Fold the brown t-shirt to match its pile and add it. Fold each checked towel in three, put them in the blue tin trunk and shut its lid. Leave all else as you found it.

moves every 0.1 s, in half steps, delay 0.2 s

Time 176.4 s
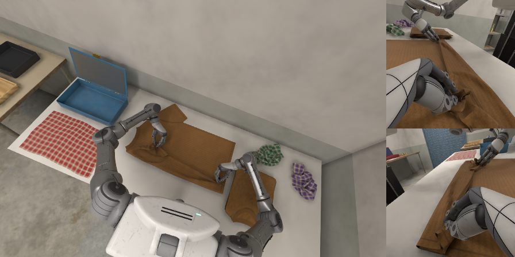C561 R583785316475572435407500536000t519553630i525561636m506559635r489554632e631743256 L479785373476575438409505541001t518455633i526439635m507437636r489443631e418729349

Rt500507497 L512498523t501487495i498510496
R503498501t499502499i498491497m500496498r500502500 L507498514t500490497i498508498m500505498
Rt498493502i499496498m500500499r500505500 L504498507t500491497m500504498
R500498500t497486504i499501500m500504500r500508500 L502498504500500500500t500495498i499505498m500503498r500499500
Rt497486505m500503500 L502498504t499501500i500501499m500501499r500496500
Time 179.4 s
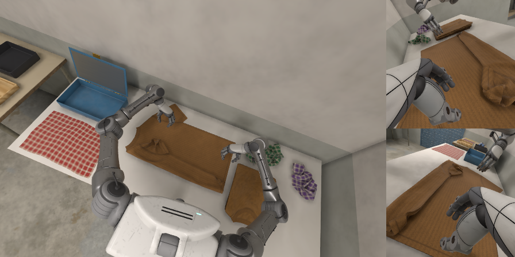C561 R595767347491597476407500536047t513519634i525582635m507583635r489583632e634731268 L489767405490596475407500537047t513481634i525417635m507417635r489417631e424715358

R504490507505500497500
hold
hold
L498498496
R498498496
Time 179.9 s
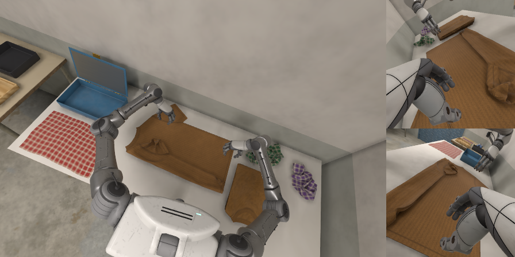C561 R597763352494599484407500536047t513519634i525582635m507583635r489583632e635729269 L490763406493598484407499536047t513481634i525417635m507417635r489417631e419714357

R497498495
R497498495 L498498496
R498498496
L498498496
hold
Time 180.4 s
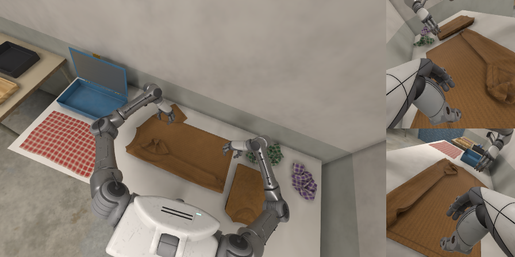C561 R596763351494599484407500536047t513519634i525582635m507583635r489583632e635730268 L489763406493598484407500536047t513481634i525417635m507417635r489417631e419714357

hold
R491504466504500500500t501503500i500497500m500497500r500496500 L485500463503500496500t501497500i500503500m500503500r500503500
R485510436507500501500t500504500i500498500m500499500r500494500 L472504429506500495500t501494499i500502500m500501500r500505500e423510461
R479512421509500500500t501510498i500495499m500497499 L465504415508500494500t501488498i499505499m499503499r500505500
R480512422509502500500t500502500i500498500m500498500r500498500 L466504416505500493500t501497500i500502500m500502500r500501500
R479518430507502501500t500503500i500496500m500494500r500497500 L468512424503500494500t500498500i500504500m500505500r500503500
R479520434505500502500t500502501i500495500m500492500r500494500 L471514432504500495500t500500501i500505501m500505501r500505500
